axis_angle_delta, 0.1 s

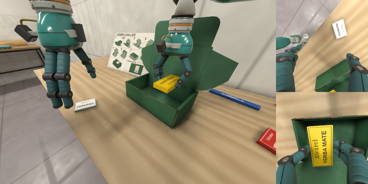R 500 -112 123, -1 1 -100, 73 68 0, 52, tips 0 -36 145, 12 33 147, -12 33 147. L 418 154 152, -1 0 -100, 100 -1 -1, 126, tips 0 75 145, 12 -74 147, -12 -74 147. Base. Head 0 33. Camera 198 1 271, 84 0 -55, 0 -100 0

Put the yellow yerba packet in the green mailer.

right position: 0.0 0.0 0.0; rotation: 0.29 -0.96 0.00 0.7; gripper: 3.7; thumb: 0.0 1.7 -0.4; index: 0.0 -1.4 -0.3; middle: 0.0 -1.4 -0.3
left position: -0.1 -0.1 0.1; gripper: 12.6; thumb: 0.0 0.0 0.0; index: 0.0 0.0 0.0; middle: 0.0 0.0 0.0
base: 0.0 0.0 0.0
